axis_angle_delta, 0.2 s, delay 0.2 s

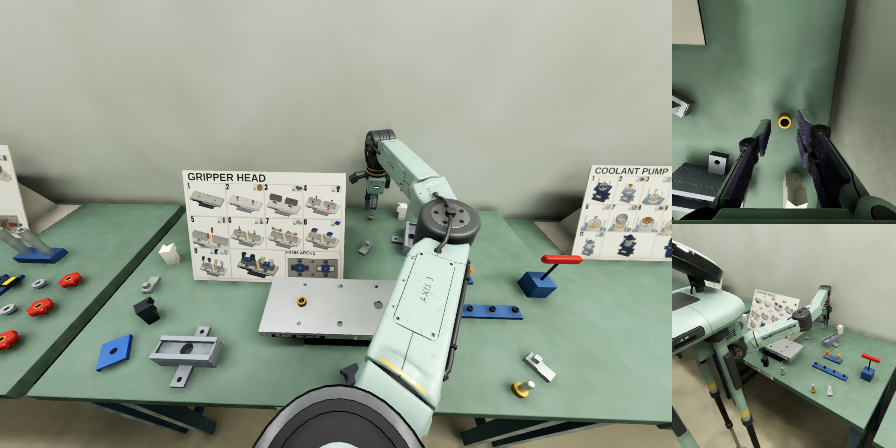R 889 -109 46, 0 0 -100, 100 0 0, 34. Base. Head 1 41. Camera 240 2 537, 76 2 -65, 2 -100 0

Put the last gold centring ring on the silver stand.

position: 0.0 0.0 -1.4; rotation: 0.39 0.79 0.48 0.1
base: 0.0 0.0 0.0
